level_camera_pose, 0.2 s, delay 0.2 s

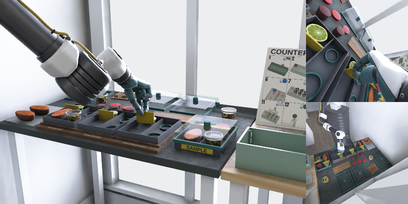R -46 365 1119, 30 94 -16, 47 0 88, 0, tips 15 41 124, 24 53 126, 7 53 125, -10 43 56, -22 42 51. Base. Camera 439, -1 28 96, 100 2 0
R489591530530594484547500588000t500500500i500500500m500500500r500500500l500500500 B500500500

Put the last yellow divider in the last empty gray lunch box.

R488592529532594489547494588000t508543472i493474485m496478486l501500500
